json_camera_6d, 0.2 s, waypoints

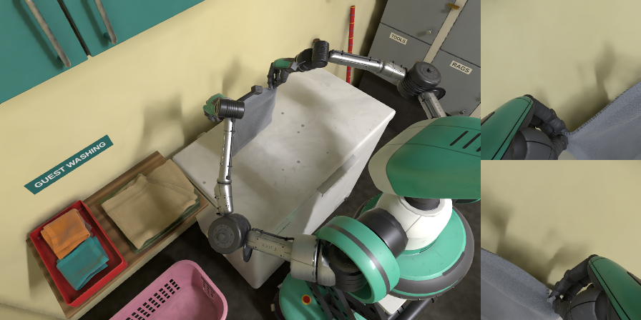R 124 -272 1125, -22 60 77, -67 -66 33, 0, tips 15 47 121, 23 56 126, 4 54 124, -13 50 122, -28 52 109. L -52 -150 1042, 11 37 92, 57 74 -37, 0, tips 17 -52 120, 21 -60 126, 4 -53 124, -12 -51 122, -28 -52 109. Base. Camera 1906, -4 -56 -83
{"right": {"position": [0.124, -0.272, 1.125], "rotation": [-0.711, 0.440, -0.549, -0.668, -0.665, 0.334], "gripper": 0.000, "thumb": [0.015, 0.047, 0.121], "index": [0.023, 0.056, 0.126], "middle": [0.004, 0.054, 0.124], "ring": [-0.013, 0.050, 0.122], "little": [-0.028, 0.052, 0.109]}, "left": {"position": [-0.052, -0.150, 1.042], "rotation": [0.815, -0.565, 0.129, 0.569, 0.737, -0.366], "gripper": 0.000, "thumb": [0.017, -0.052, 0.120], "index": [0.021, -0.060, 0.126], "middle": [0.004, -0.053, 0.124], "ring": [-0.012, -0.051, 0.122], "little": [-0.028, -0.052, 0.109]}, "base": [0.000, 0.000, 0.000]}

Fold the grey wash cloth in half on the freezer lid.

{"right": {"position": [0.127, -0.262, 1.138], "rotation": [-0.712, 0.439, -0.548, -0.667, -0.667, 0.332], "gripper": 0.000, "thumb": [0.021, 0.079, 0.101], "index": [0.019, 0.032, 0.114], "middle": [0.005, 0.045, 0.120], "ring": [-0.013, 0.050, 0.122], "little": [-0.028, 0.052, 0.109]}, "left": {"position": [-0.051, -0.139, 1.053], "rotation": [0.815, -0.565, 0.131, 0.569, 0.737, -0.364], "gripper": 0.000, "thumb": [0.021, -0.079, 0.101], "index": [0.019, -0.035, 0.115], "middle": [0.005, -0.044, 0.120], "ring": [-0.012, -0.051, 0.122], "little": [-0.028, -0.052, 0.109]}, "base": [0.000, 0.000, 0.000]}
